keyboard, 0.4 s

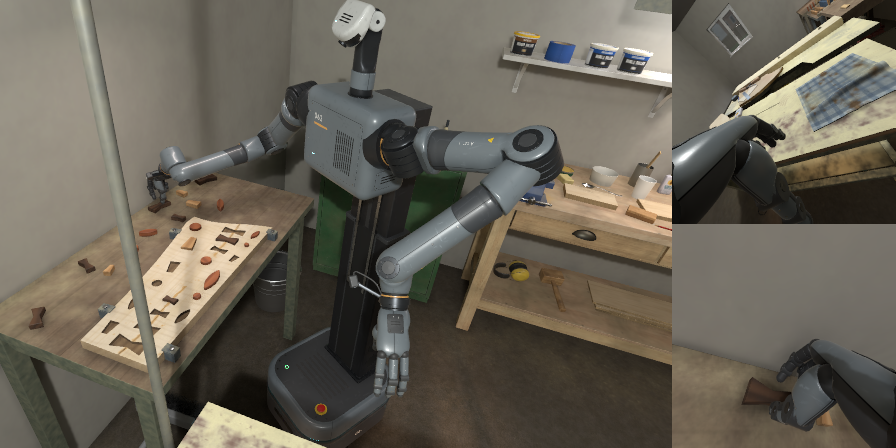R -579 840 1378, 0 100 0, -74 0 67, 15, tips 17 24 123, 25 69 125, 6 44 75, -13 40 67. L 174 740 595, 0 100 0, -4 0 100, 96, tips 17 13 122, 29 -106 123, 6 -107 125, -18 -107 121. Base. Camera 1725, 6 54 84, 99 -11 0

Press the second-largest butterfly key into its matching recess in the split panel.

R> d1 f11 x2 thumb 0 1 0 index 0 -2 0
